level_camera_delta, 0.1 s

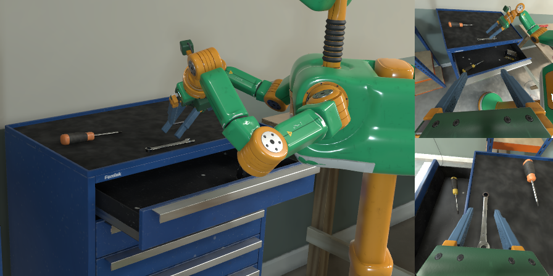R -69 605 1866, -54 70 -47, -65 1 76, 50. L -15 425 1452, -11 64 76, 89 -28 36, 80. Camera 1613, 2 32 95, 100 -5 0

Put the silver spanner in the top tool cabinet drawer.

R499500500500500500498 L500500500500500500500
